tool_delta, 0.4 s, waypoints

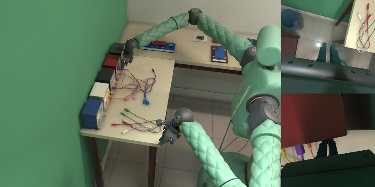R -118 1320 1687, -34 94 7, 18 0 98, 8. L 112 1168 915, -42 90 8, 18 0 98, 12. Base. Camera 1366, 1 68 73, 100 -1 0

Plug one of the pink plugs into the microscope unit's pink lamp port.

R500500498500500500515 L500500500 B500500500
